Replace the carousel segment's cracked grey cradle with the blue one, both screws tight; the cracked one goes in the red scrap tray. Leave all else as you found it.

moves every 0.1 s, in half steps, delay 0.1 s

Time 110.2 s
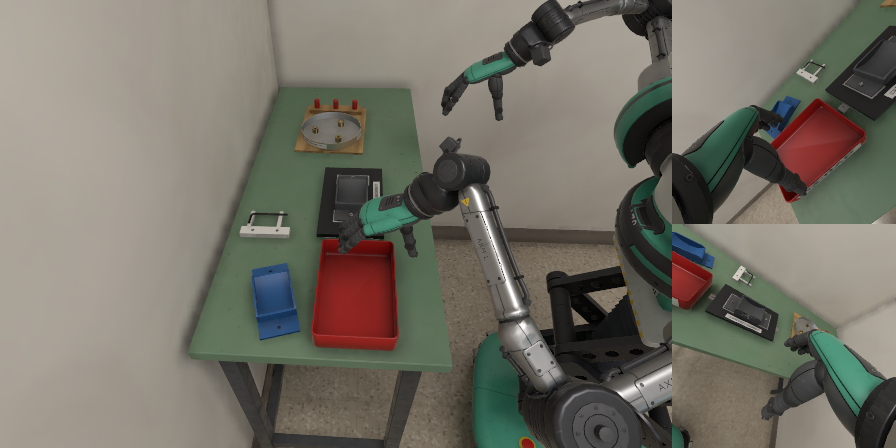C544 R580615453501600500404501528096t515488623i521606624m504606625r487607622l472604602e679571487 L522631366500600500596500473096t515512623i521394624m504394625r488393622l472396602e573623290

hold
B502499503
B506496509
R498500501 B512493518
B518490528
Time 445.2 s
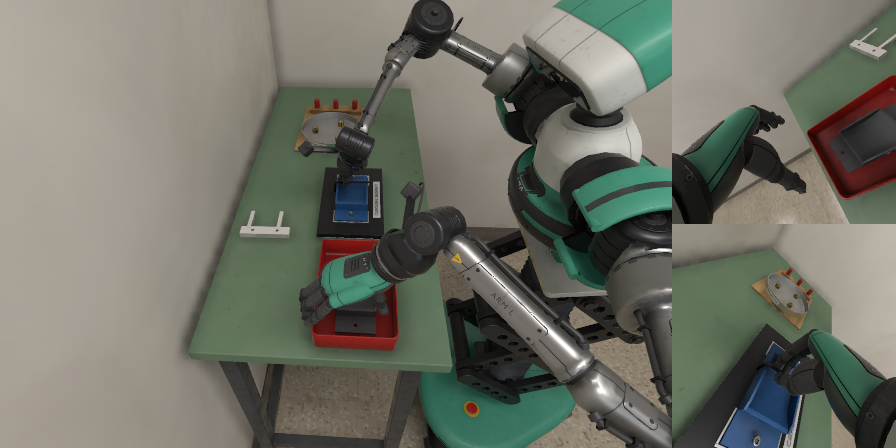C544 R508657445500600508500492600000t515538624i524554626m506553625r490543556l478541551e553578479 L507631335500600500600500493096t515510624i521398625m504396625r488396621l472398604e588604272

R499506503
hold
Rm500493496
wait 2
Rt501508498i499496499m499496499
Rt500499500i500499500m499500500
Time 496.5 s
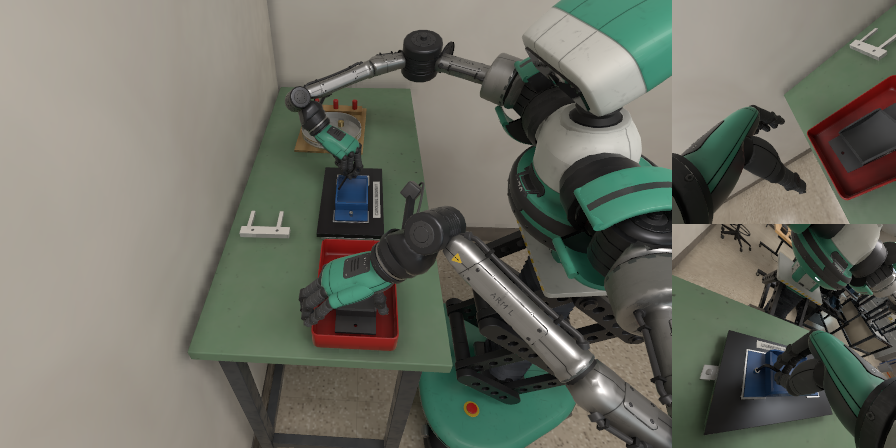C544 R510656452511599498586489451000t515538624i524553625m505554625r490543556l478542551e556599494 L506631335500600500600500493096t515510624i521398625m504396625r488396621l472398604e588603272

R490500512500552500500e529502537
R492500511500552500500e532500538
R494498510498554501500e538498542
R495498513498554501500
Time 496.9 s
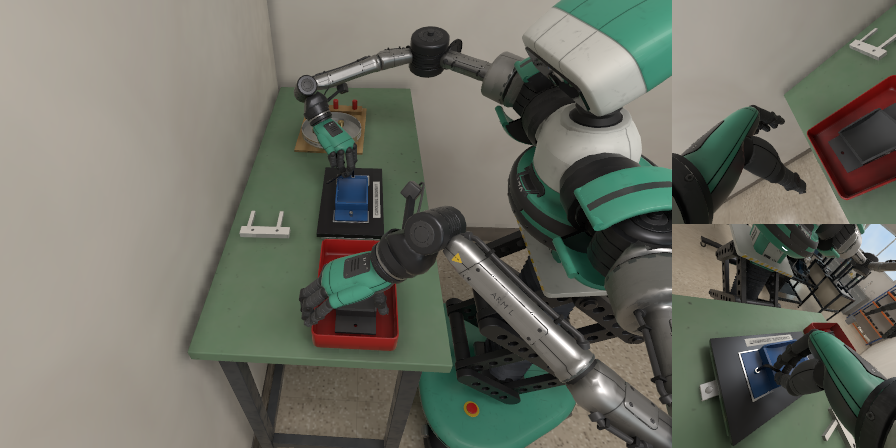C544 R508656454509599494561490421000t515538624i524553625m505554625r490543556l478542551e562599502 L507631335500600500600500493096t515510624i521398625m504396625r488396621l472398604e588603272

R495500513498552501500
R497500512498552501500
R498500514500554500500
R501498515500554500500e553492536
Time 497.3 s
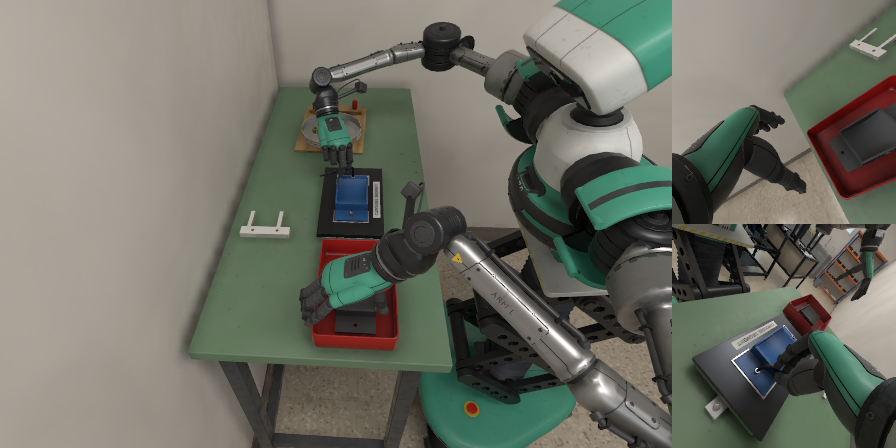C544 R506656456505599491525490404000t515538624i524553625m505554625r490543556l478542551e572600511 L507631335500600500600500493096t515510624i521398625m504396625r488396621l472398604e588603272

R503498514498552501500
R502500513498552501500
R503502514500554500500
R505500515500554500500
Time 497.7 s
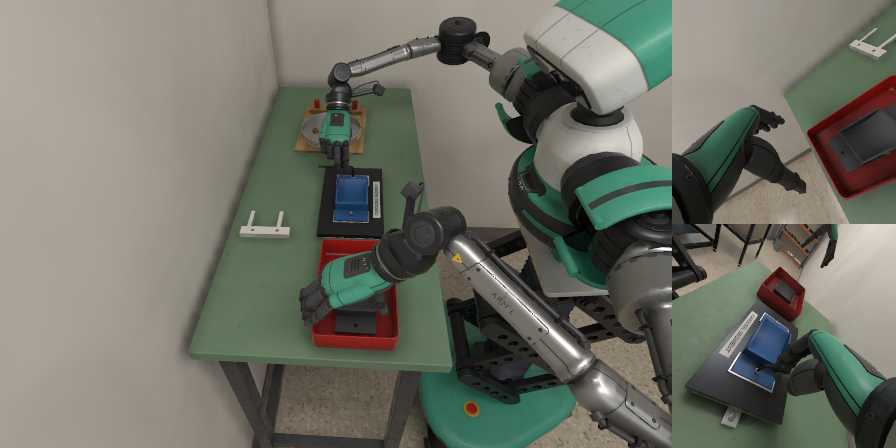C544 R506656459501599489485489402000t514538624i524553625m505554625r490543556l478542551e583599518 L507631335500600500600500493096t515510624i521398625m504396625r488396621l472398604e588603272

R509500514500552500500
R508500512500552500500
R510500511500552500500
R509500509500548500500
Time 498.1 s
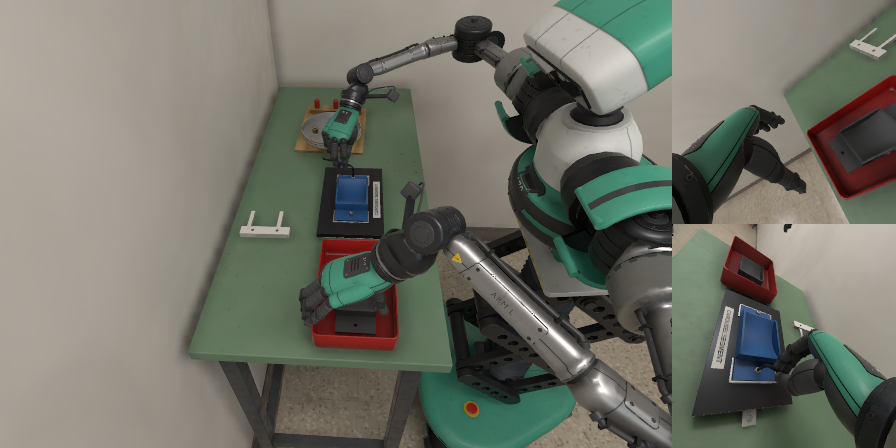C544 R507656462497599490448490415000t515538624i524553625m505554625r490543556l478542551e595600523 L507631335500600500600500493096t515510624i521398625m504396625r488396621l472398604e588603272

R504500505500522500500
R499502498500494500500
R496502495500482500500
R498502496
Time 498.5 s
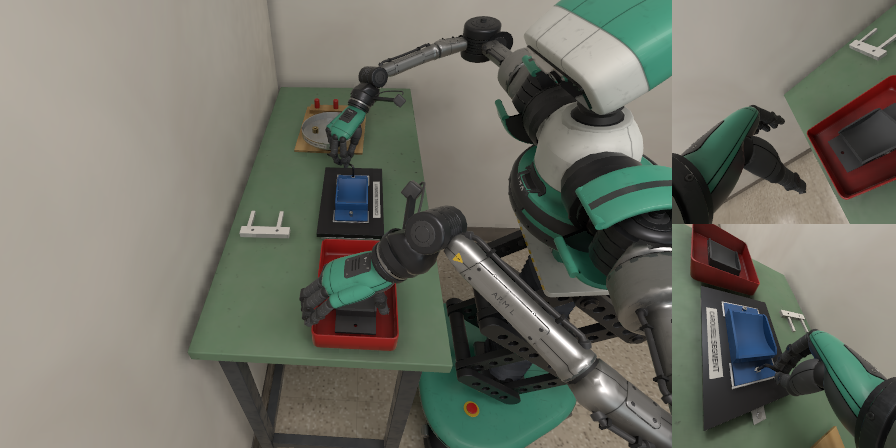C544 R508656463495599491434489426000t515538624i524553625m505554625r490543556l478542551e599601524 L507631335500600500600500493096t515510624i521398625m504396625r488396621l472398604e588603272

R505502502500514500500
R510500506500536500500
R509498505500530500500
hold
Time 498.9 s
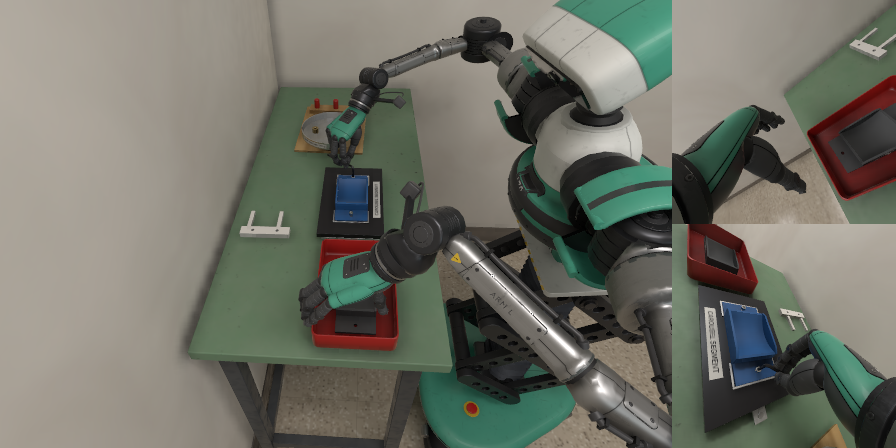C544 R508657464494599491428489431000t515538624i524553625m505554625r490543556l478542551e601601524 L506631335500600500600500493096t515510624i521398625m504396625r488396621l472398604e588603272

hold
hold
hold
hold
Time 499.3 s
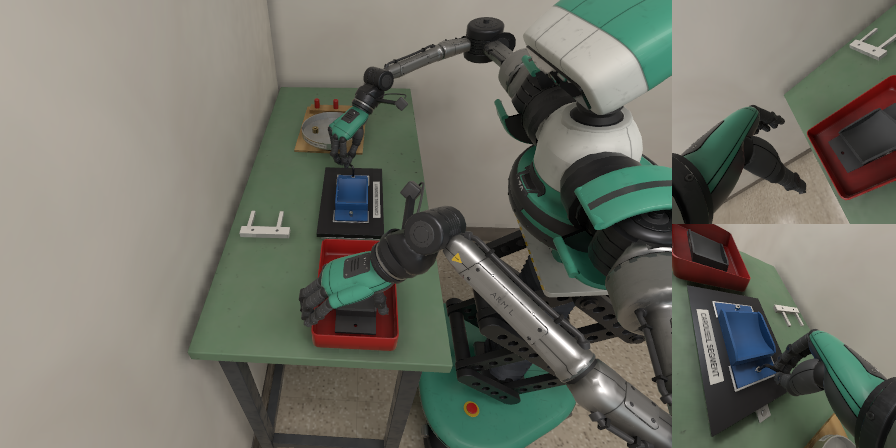C544 R509657464494599491425490435000t515538624i524553625m505553625r490543556l478542551e602602525 L506631335500600500600500493096t515510624i521398625m504396625r488396621l472398604e588603272

hold
hold
R495500498500486500500e483492497
R491500495500470500500
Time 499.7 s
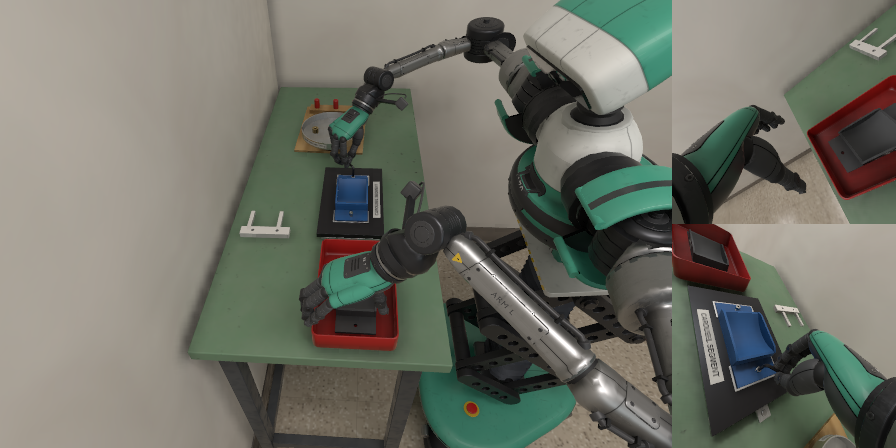C544 R509657464494599491425490435000t515538624i524553625m505553625r490543556l478542551e602602525 L507631335500600500600500493096t515510624i521398625m504396625r488396621l472398604e588603272

R493500495500466500500
R496500495500474500500
R499498498500496500500
R504498503500518500500
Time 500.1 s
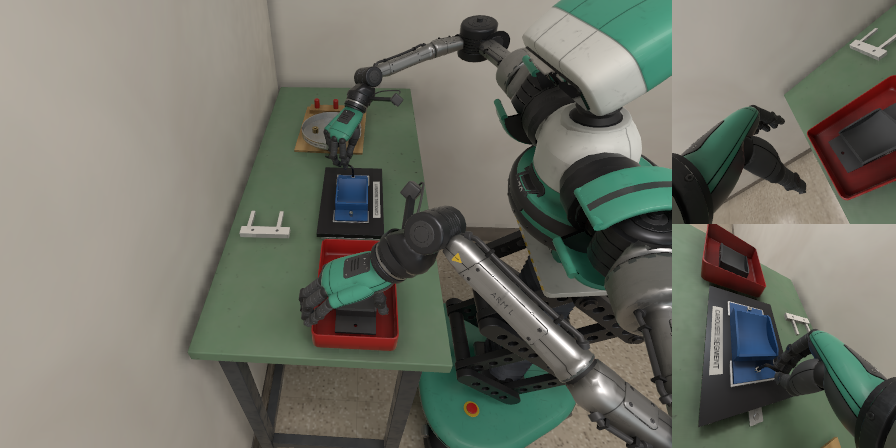C544 R507657463496599490440490421000t515538624i524553625m505553625r490543556l478542551e597600523 L506631335500600500600500493096t515510624i521398625m504396625r488396621l472398604e588603272

R507498505500530500500
R508498507500532500500
R506498504500522500500
hold
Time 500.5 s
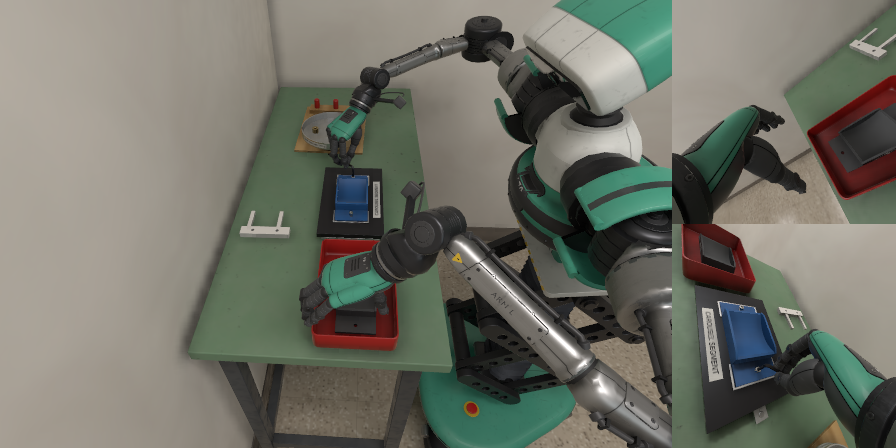C544 R508657464494599491427490432000t515538624i524553625m505553625r490543556l478542551e601601524 L507631335500600500600500493096t515510624i521398625m504396625r488396621l472398604e588603272

R500500500
hold
hold
R504500503500518500500
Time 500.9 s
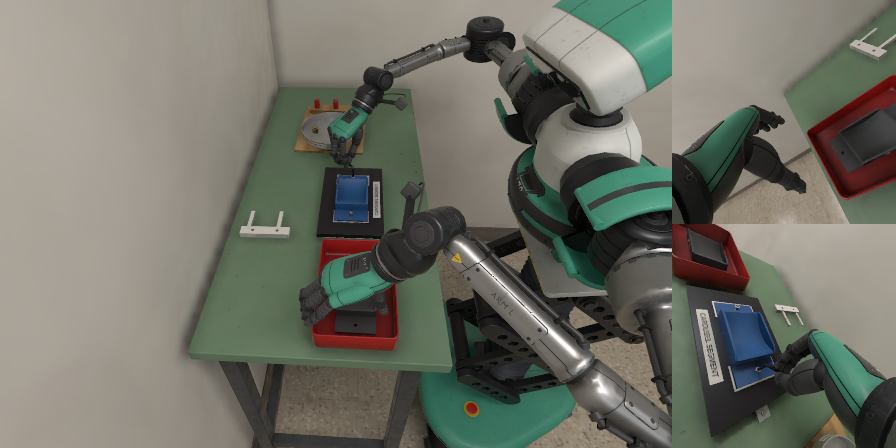C544 R509657464494599492425490435000t515538624i524553625m505553625r490543556l478542551e602601525 L507631335500600500600500493096t515510624i521398625m504396625r488396621l472398604e588603272

R510500506500540500500
R516500506500558500500
R519500506500568500500
R520500504499576498500
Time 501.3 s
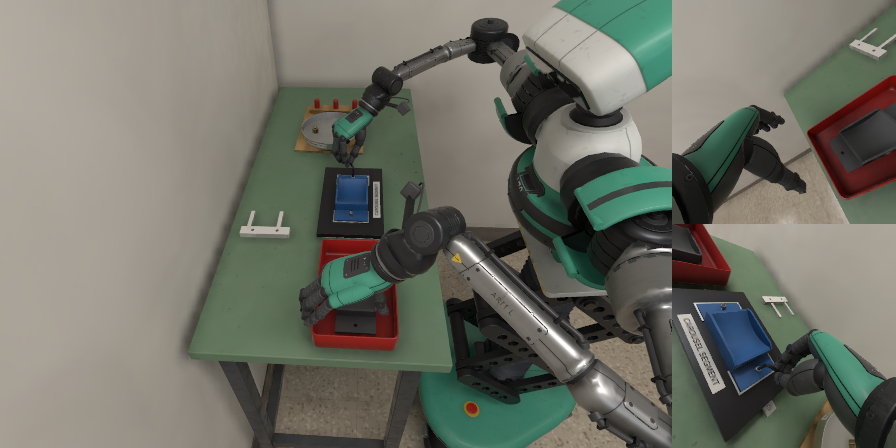C544 R510657465492599494410490457000t515538624i524553625m505553625r490543556l478542551e606602525 L507631335500600500600500493096t515510624i521398625m504396625r488396621l472398604e588603272

R521500501499586498500
R521500497500592500500
R522500494500594500500e420472481
R520500490500594500500e394464465
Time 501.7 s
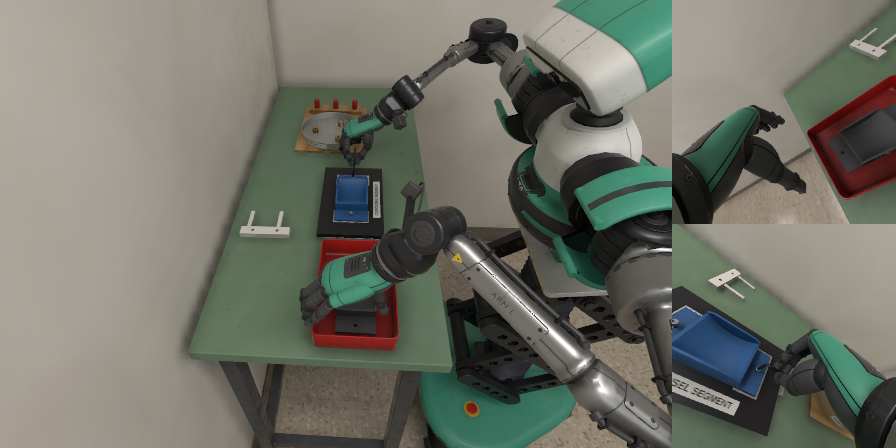C544 R515657466490599499402490517000t515538624i524553625m505553625r490543556l478542551e603602525 L507631335500600500600500493096t515510624i521398625m504396625r488396621l472398604e588603272

R518500487502594499500e380462449
R516500483501592497500e379466434
R515500480500592496500e389468427
R513500480500582496500e409472426
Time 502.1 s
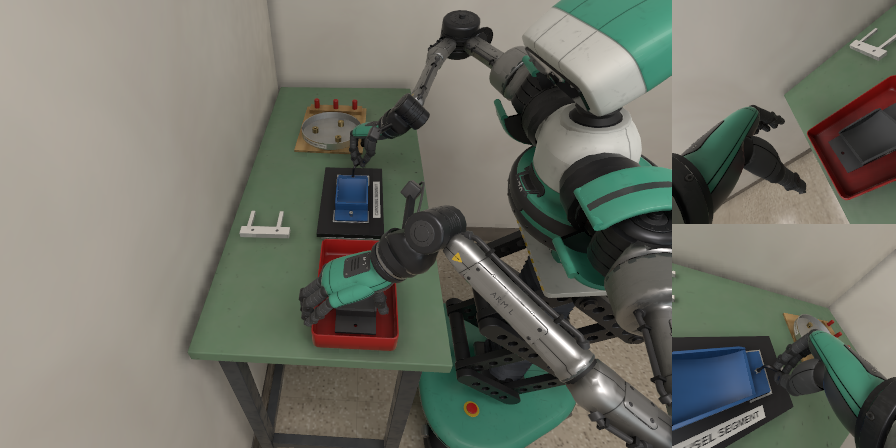C544 R518656464490599505435490575000t515538624i524553625m505554625r490543556l478542551e580595516 L507631335500600500600500493096t515510624i521398625m504396625r488396621l472398604e588603272

R507500483503564496500e433468435
R504500489503542496500e461468457
R502500495501520497500
hold
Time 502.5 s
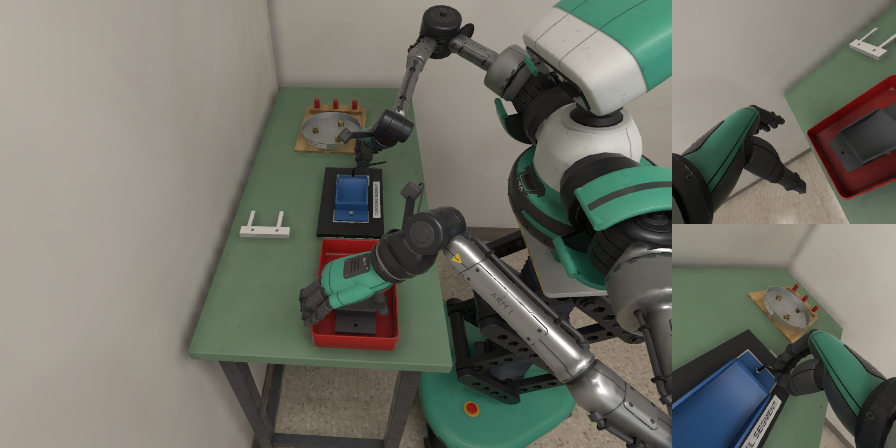C544 R520656461494599510477489597000t514538624i524553625m505554625r490543556l478542551e566588503 L506631335500600500600500493096t515510624i521398625m504396625r488396621l472398604e588603272

hold
hold
R502498499
Re504486498
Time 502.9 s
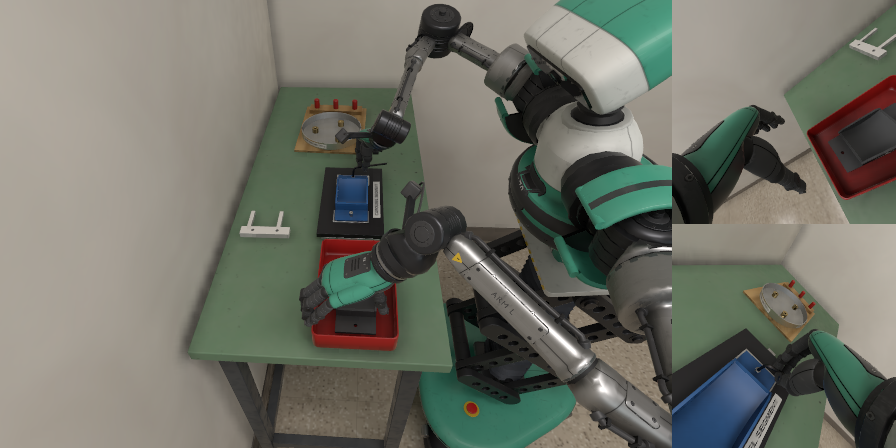C544 R520657460495599510480489597000t515538624i524553625m505554625r490543556l478542551e565588502 L507631335500600500600500493096t515510624i521398625m504396625r488396621l472398604e588603272

R503496501e503480496 Le499500498
R503492501e504476494
R502488499
R500486500500496500500
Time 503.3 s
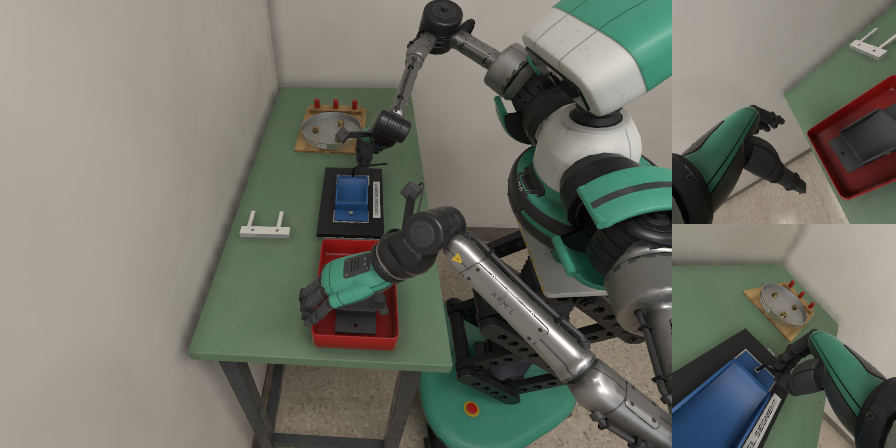C544 R520656461495599510480489597000t515538624i524553625m505554625r490543556l478542551e566585502 L507631335500600500600500493096t515510624i521398625m504396625r488396621l472398604e588603272

R499488507500478500500
R499490512500454500500
R494494521500424500500
R488494526500398500500
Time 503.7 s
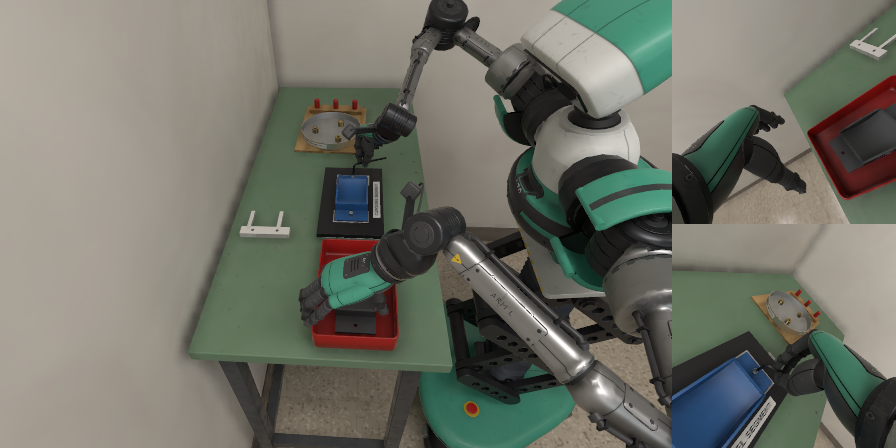C544 R520654462494599509463489592000t515538624i524553625m505554625r490543556l478542551e570584506 L506631335500600500600500493096t515510624i521398625m504396625r488396621l472398604e588604272

R485494523500388500500e636552588
R482494518499388503500e640566570
R479494512500396504500e622566545
R479494508499402503500
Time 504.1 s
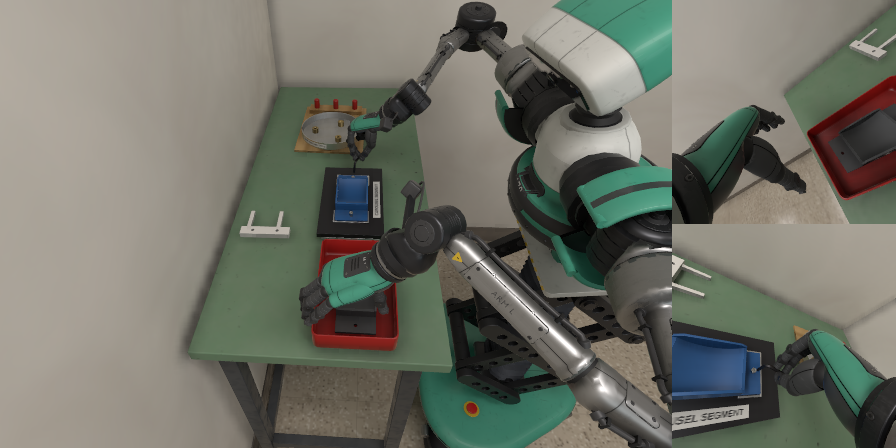C544 R517653466491600502409491540000t515538624i524553625m505554625r490543556l478542551e596593522 L507631335500600500600500493096t515510624i521398625m504396625r488396621l472398604e588603272

R478496504498408501500
R479496502499416503500
R481498498499422503500
R482498495498422501500
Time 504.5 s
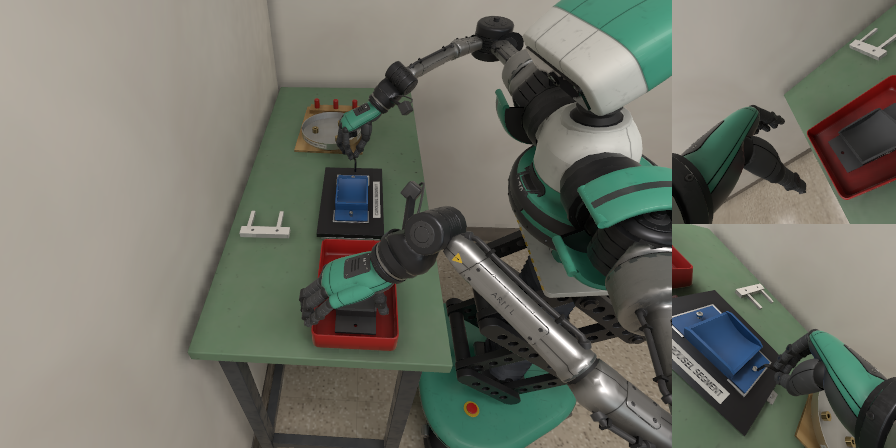C544 R513652466492600496404491473000t515538624i524553625m505554625r490543556l478542551e608601526 L507631335500600500600500493096t515510624i521398625m504396625r488396621l472398604e588603272

R483498493498420501500
R484498490498420501500e446496490 Le501500502
R486498485498414501500e429502481
R490500478497402499500
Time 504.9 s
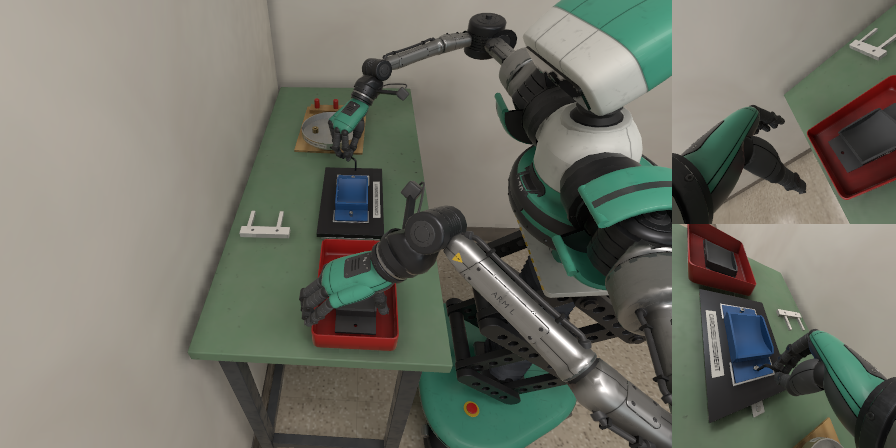C544 R509652465496600492435491424000t515538624i524553625m505554625r490543556l478542551e601599524 L507631335500600500600500493096t515510624i521398625m504396625r488396621l472398604e588603272

R491496473498390501500
R499498470498384501500
R506500471500384500500e388498430
R511500472502384499500e396492419
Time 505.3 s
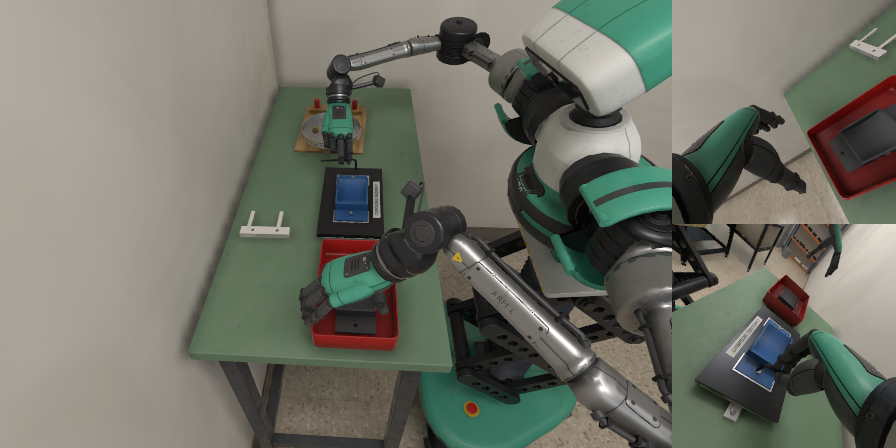C544 R508652460503599490508490401000t515538624i524553625m505554625r490543556l478542551e579599516 L507631335500600500600500493096t515510624i521398625m504396625r488396621l472398604e588603272

R517500476502384499500e411492417 Le498506501
R524502480502384499500e429488421
R523502487503396501500e449484436
R516498492503422501500
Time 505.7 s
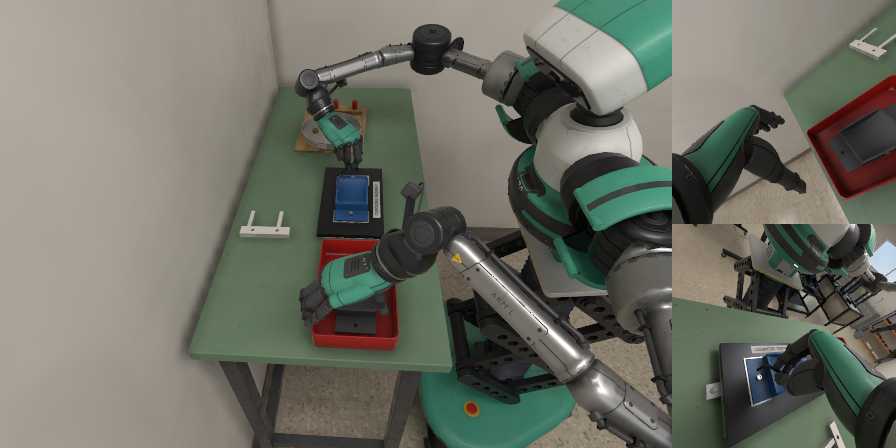C544 R512652455510599495580489442000t515538624i524553625m505554625r490543556l478542551e560598499 L507632335500600500600500493096t515510624i521398625m504396625r488396621l472398604e588603272

R513498498504452498500
hold
R501500502503496501500
R500500500
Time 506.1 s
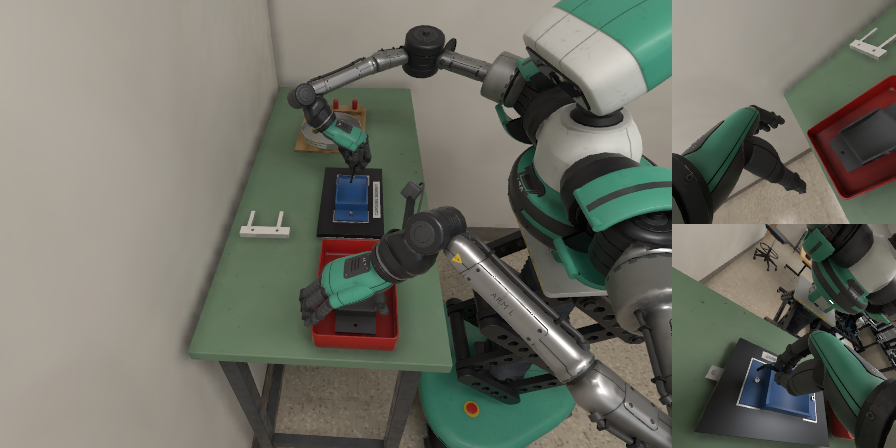C544 R514652454511599500597489477000t515538624i524553625m505554625r490543556l478542551e556596493 L507631335500600500600500493096t515510624i521398625m504396625r488396621l472398604e588603272

hold
hold
hold
hold
R492510493
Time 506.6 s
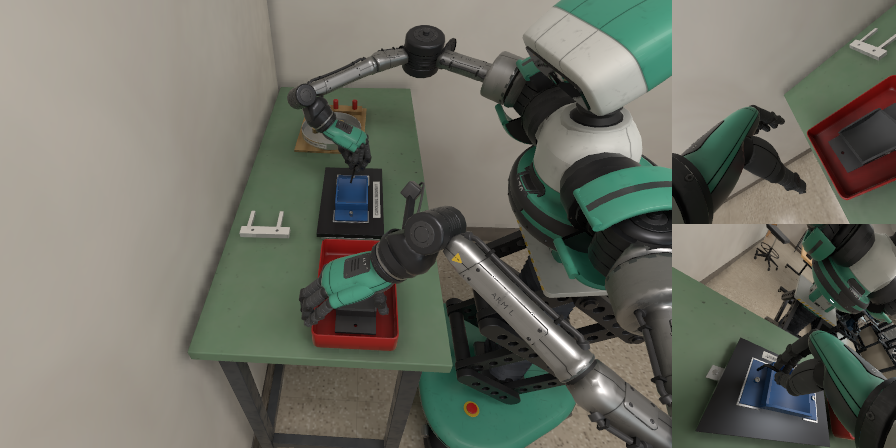C544 R514652454511599500597490477000t515538624i524553625m505554625r490543556l478542551e556596493 L507631335500600500600500493096t515510624i521398625m504396625r488396621l472398604e588603272

R485518487
R488516488501500502500
R492508493
hold
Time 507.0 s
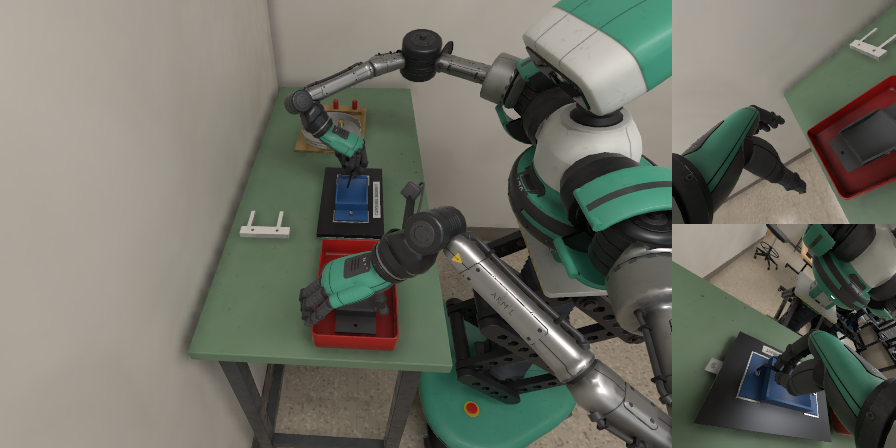C544 R512655452510599501597490477000t515538624i524553625m505554625r490543556l478542551e554598491 L506631335500600500600500493096t515510624i521398625m504396625r488396621l472398604e588604272

R500500500
Rt501516494i498491497
hold
hold
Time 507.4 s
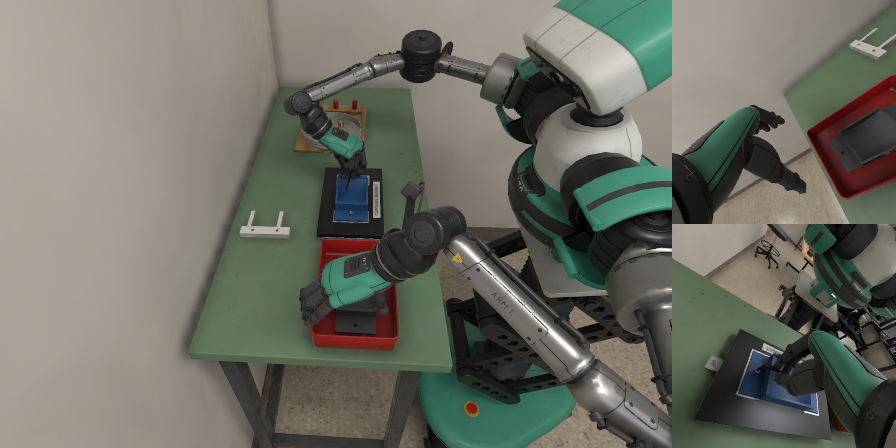C544 R512655452510600501597491477000t515538624i524553625m505554625r490543556l478542551e554598490 L507631335500600500600500493096t515510624i521398625m504396625r488396621l472398604e588603272

hold
hold
R501502497
R501504497
hold
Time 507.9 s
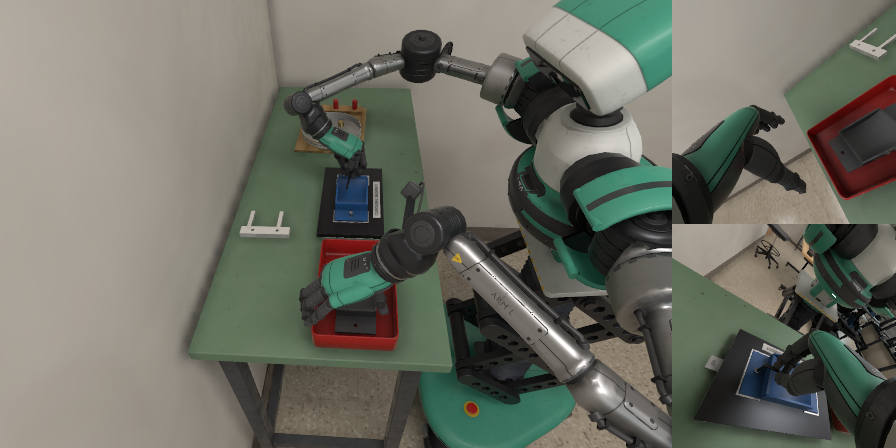C544 R512655451510600501597491477000t515538624i524553626m505554625r490543556l478542551e554598490 L507631335500600500600500493096t515510624i521398625m504396625r488396621l472398604e588603272

R502502499500498500500
R502502499500494500500
R502502499500492500500
R500500500500500500500
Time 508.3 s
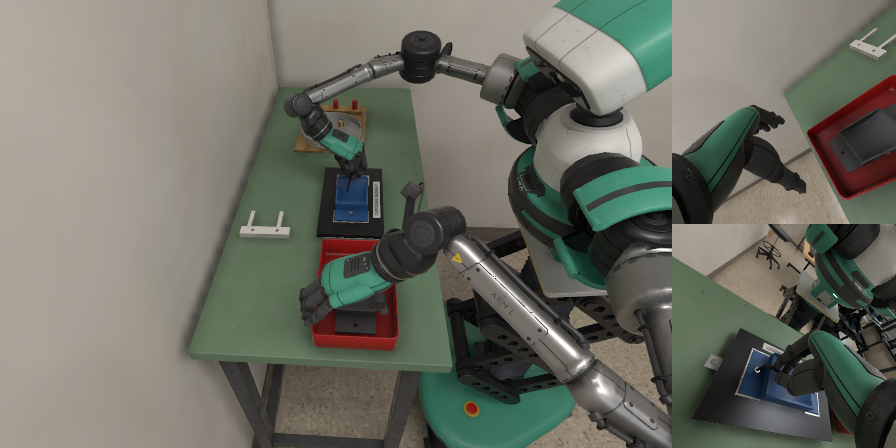C544 R512656451510600501597491479000t514538624i524553626m505554625r490543556l478542551e554598490 L507631335500600500600500493096t515510624i521398625m504396625r488396621l472398604e588603272

R500500500500508500500
R502502499500496500500
R504502498500482500500
R500500500500498500500e499496498
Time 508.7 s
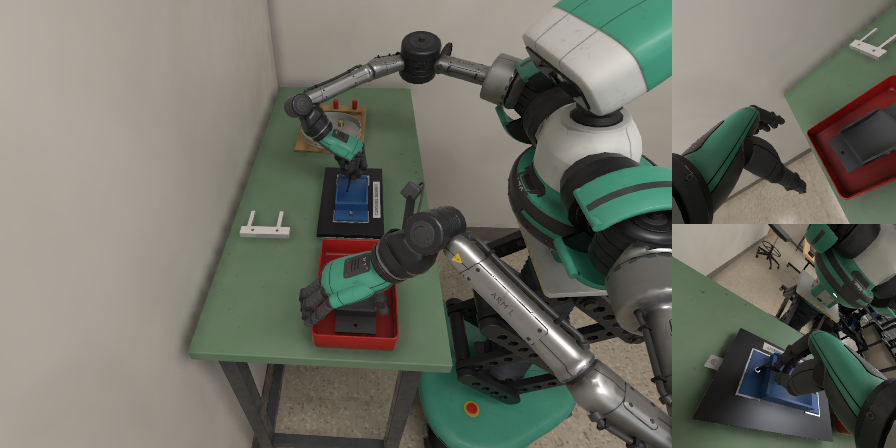C544 R512656451510600501597491480000t514538624i524553626m505554625r490543556l478542551e554599490 L507631335500600500600500493096t515510624i521398625m504396625r488396621l472398604e588603272

R496500502500518500500e503496505
R498500501500506500500
R504500500500486500500
R502500499500494500500
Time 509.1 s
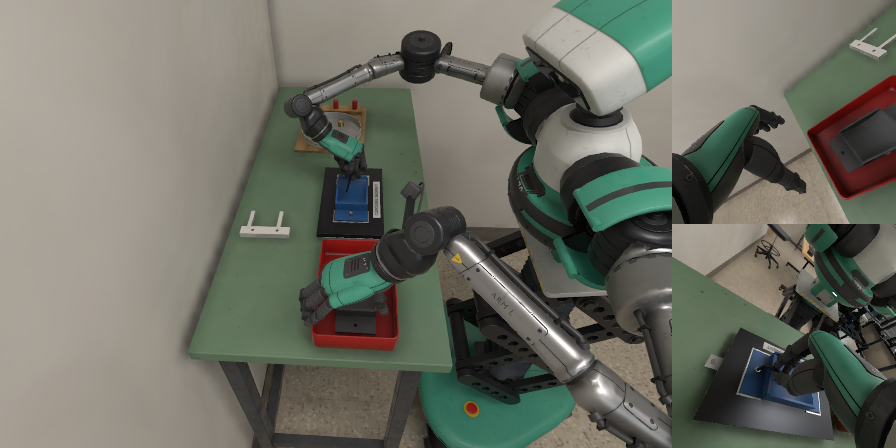C544 R512657451510599502598491480000t514538624i524553626m505554625r490543556l478542551e553598489 L507631335500600500600500493096t515510624i521398625m504396625r488396621l472398604e588603272

R498500501500512500500
R495498503500522500500
R495498503498524501500
R496498502498516501500
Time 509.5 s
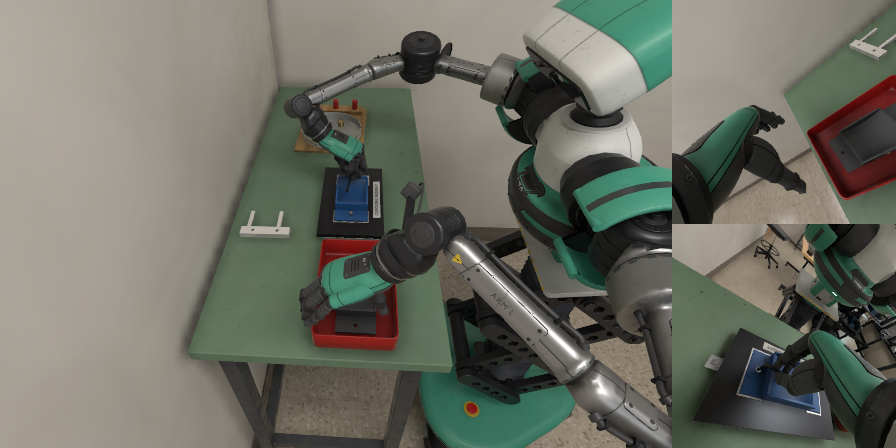C544 R512657451510599501596491474000t514538624i524553626m505554625r490543556l478542551e554599490 L507631335500600500600500493096t515510624i521398625m504396625r488396621l472398604e588604272

hold
R500500500500502500500
hold
hold
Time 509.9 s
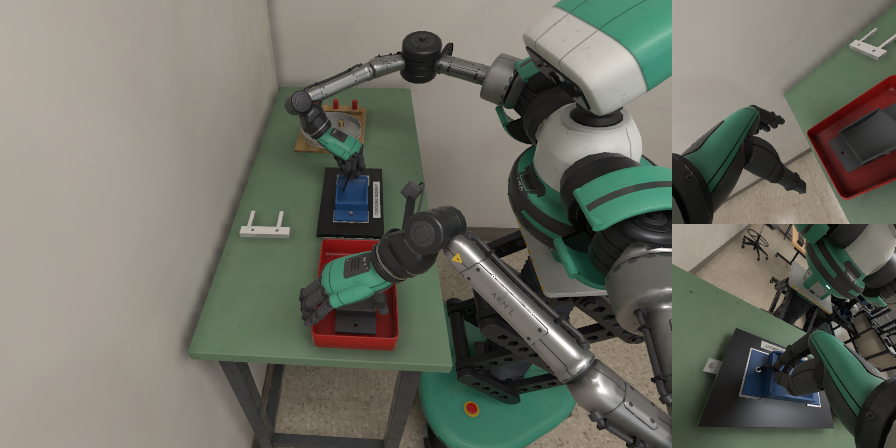C544 R511657452510600500594491467000t514538624i524553626m505554625r490543556l478542551e555599492 L507631335500600500600500493096t515510624i521398625m504396625r488396621l472398604e588604272

R496500502500518500500
R491500504500542500500e515498522
R487498511499566498500e525500537
R485498514499582498500e541500553
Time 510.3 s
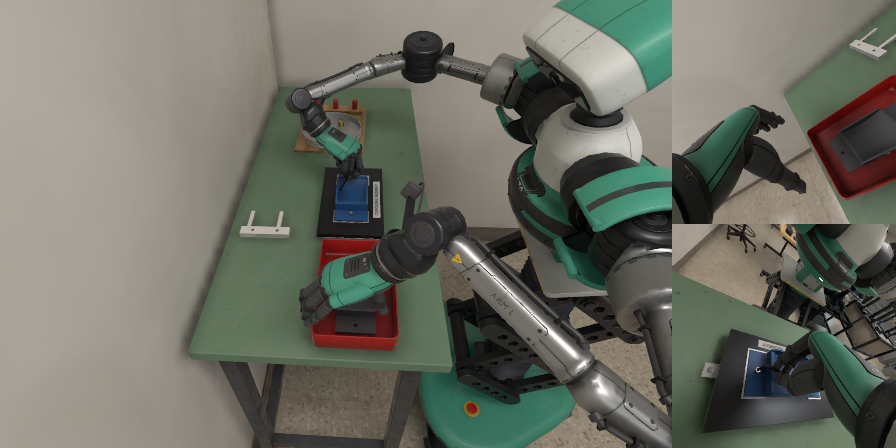C544 R510657452510600499588491453000t514538624i524553626m505554625r490543556l478542551e556599494 L507631335500600500600500493096t515510624i521398625m504396625r488396621l472398604e588604272

R485498519498590501500e556500566
R488498521498594501500e568500572
R493498523498594501500e580500573
R498498523498594501500e589498568
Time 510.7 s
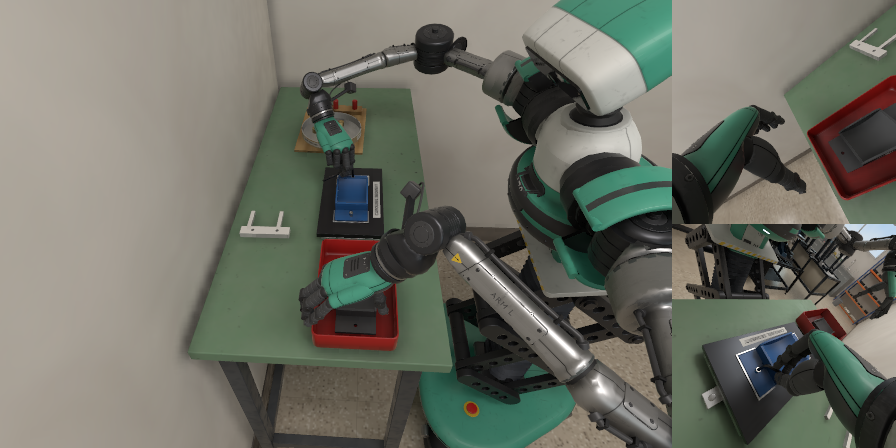C544 R507657455507600493542491410000t514538624i524553626m505554625r490543556l478542551e567599506 L506631335500600500600500493096t515510624i521398625m504396625r488396621l472398604e588603272

R501498524498594501500
R505498524500594500500
R510500524500592500500
R512500521501592502500
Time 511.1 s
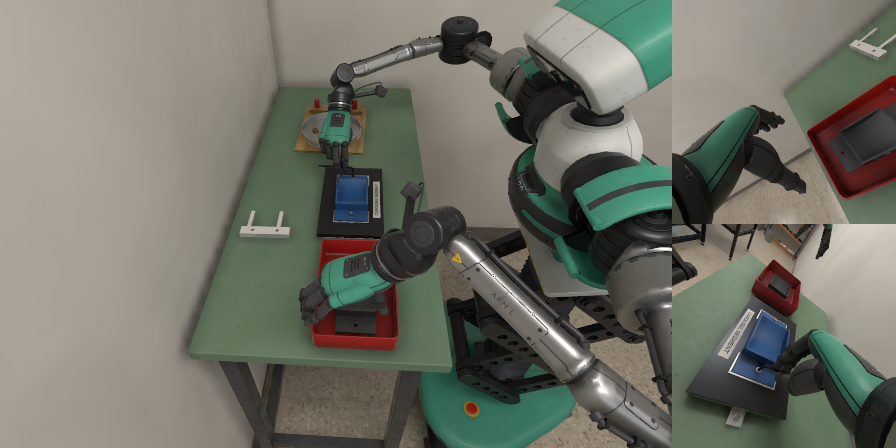C544 R506657460501600491474491404000t514538624i524553626m505554625r490543556l478542551e586599519 L507631335500600500600500493096t515510624i521398625m504396625r488396621l472398604e588603272

R515500517501586502500
R516498515498580501500
R516500510498576501500
R517500507500576500500t502516494i497490496
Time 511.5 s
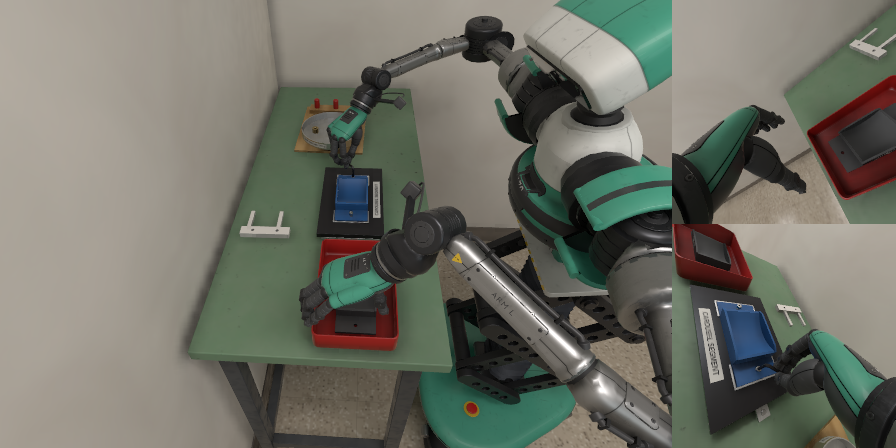C544 R509657464495600492421491439000t514538624i524553626m505554625r490543556l478542551e602601525 L507631335500600500600500493096t515510624i521398625m504396625r488396621l472398604e588603272

R519500506500576500500
R521500503502582499500
R522500500502590499500
R521498497500594500500
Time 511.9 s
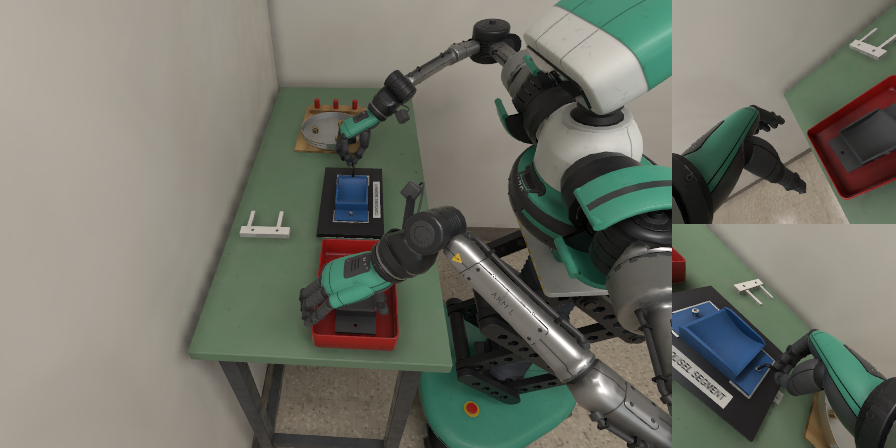C544 R513657466492600496401491492000t515538624i523553626m505553625r490543556l478542551e606603525 L507631335500600500600500493096t515510624i521398625m504396625r488396621l472398604e588603272

R521498492500594500500e407468474
R519500489501594497500e385460456
R518500487501594497500e380456440
R515500481501594497500e385468431
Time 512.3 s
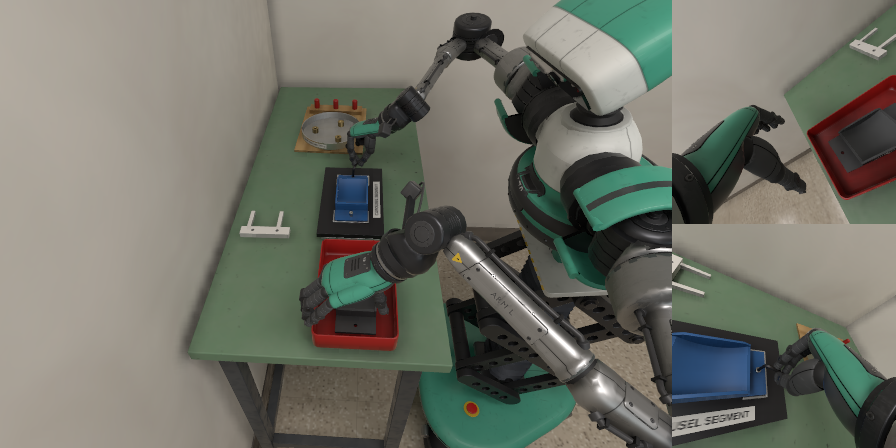C544 R517657465490599502419491558000t515538624i523553626m505554625r490543556l478542551e589597520 L507631335500600500600500493096t515510624i521398625m504396625r488396621l472398604e588604272

R513500480503590496500e398470427
R511500481502572495500e422470431
R506500486502552495500e451466448
R503500492501528497500e474478470
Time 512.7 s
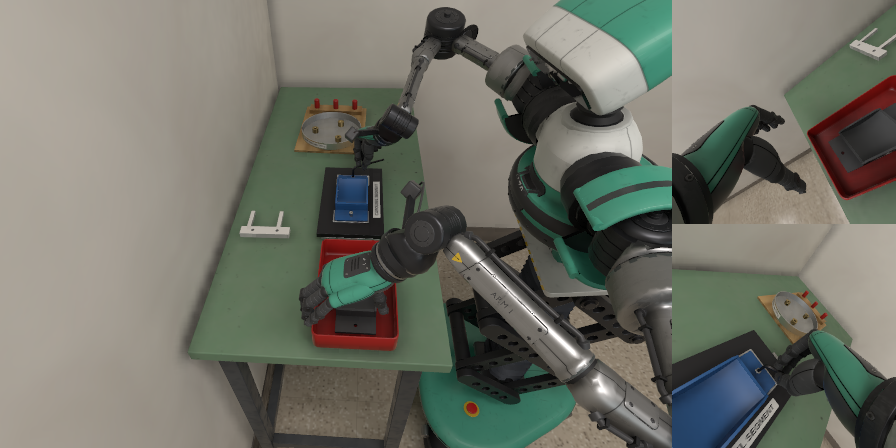C544 R520657461493599507468491594000t514538624i523553626m505554625r490543556l478542551e569590507 L507631335500600500600500493096t515510624i521398625m504396625r488396621l472398604e588603272

R501498497
hold
hold
hold
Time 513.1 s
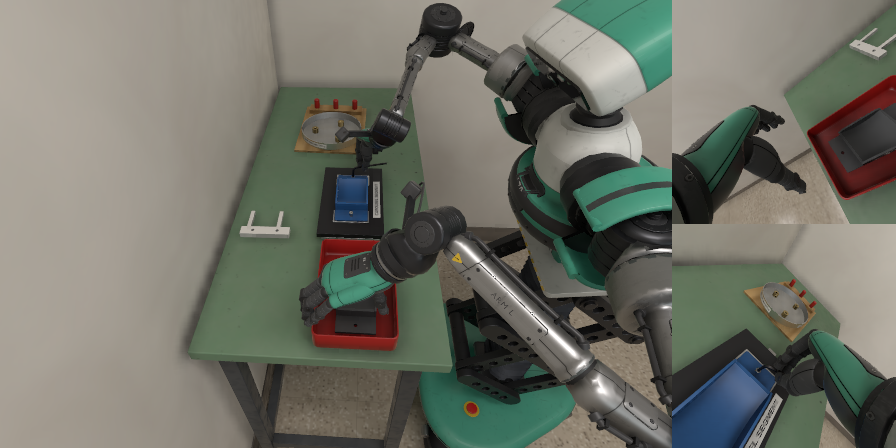C544 R520657461495599509480490598000t514538624i523553626m505554625r490543556l478542551e566587503 L507631335500600500600500493096t515510624i521398625m504396625r488396621l472398604e588604272

R502498499e500490496
R502494499e502482495
R500492500e503482496
R501490502e502486495
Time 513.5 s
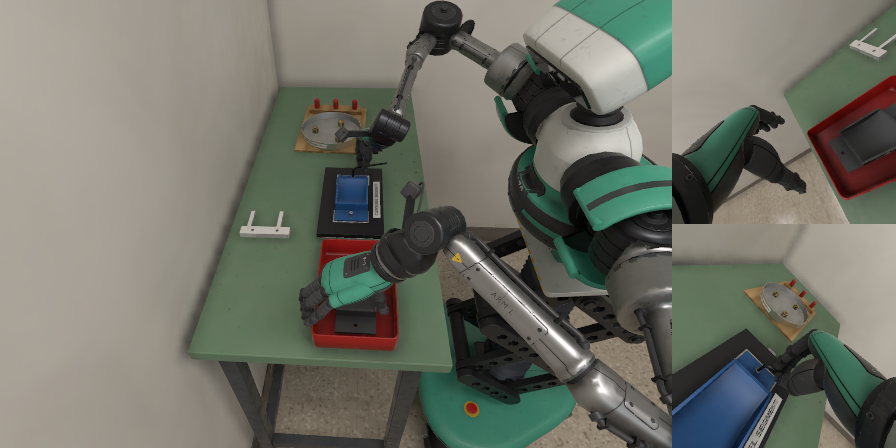C544 R520656460495599509480491597000t515538624i523553626m505554625r490543556l478542551e566585502 L507631335500600500600500493096t515510624i521398625m504396625r488396621l472398604e588603272

R501486502500496500500e507486501
R500488504500478500500e519494515
R499492512500454500500e540502536
R493492521500424500500e574516566
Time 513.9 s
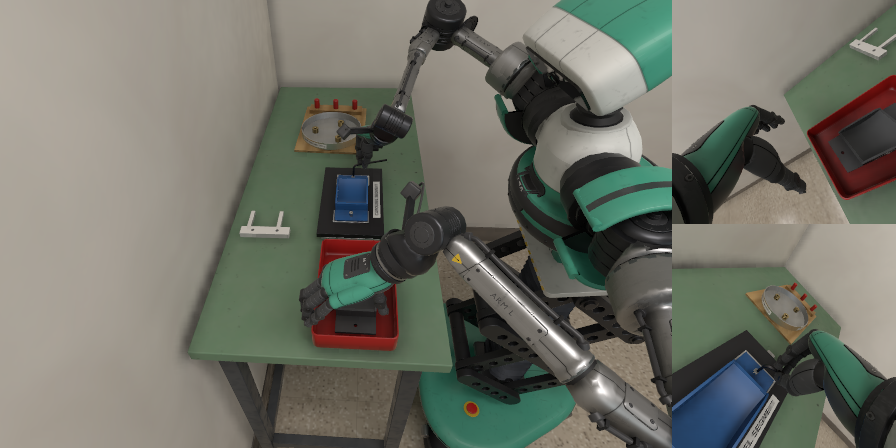C544 R520654461495600508473491596000t514538624i523553626m505554625r490543556l478542551e568583503 L507632335500600500600500493096t515510624i521398625m504396625r488396621l472398604e588604272

R488494526500398500500
R485492523501386502500
R482492518501386502500
R479494512499394503500
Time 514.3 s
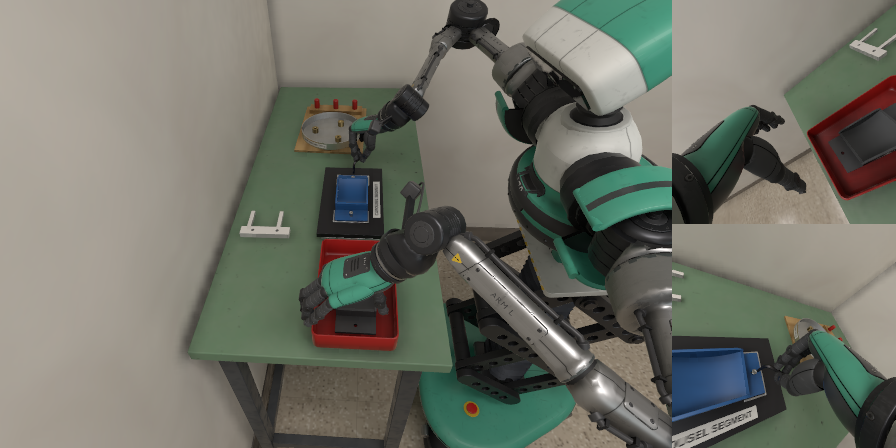C544 R517653465492600503418492557000t514538624i523553626m505554625r490543556l478542551e589590519 L507631335500600500600500493096t515510624i521398625m504396625r488396621l472398604e588603272

R478494509499400503500
R479496503499408503500
R480496501499416503500
R481498498497422504500
